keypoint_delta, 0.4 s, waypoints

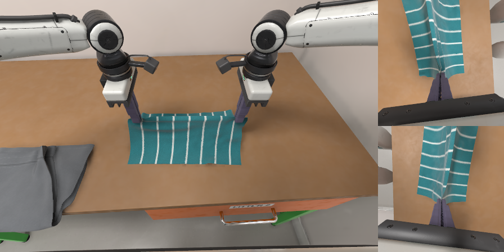R 155 417 350, -1 100 2, -1 -2 100, 3. L -163 415 349, 0 100 2, 2 2 -100, 3. Base. Head -1 53. Camera 1324, 0 80 61, 100 0 0

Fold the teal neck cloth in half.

R500443494500502513501498522 L501444496498501514498497523 B500500500
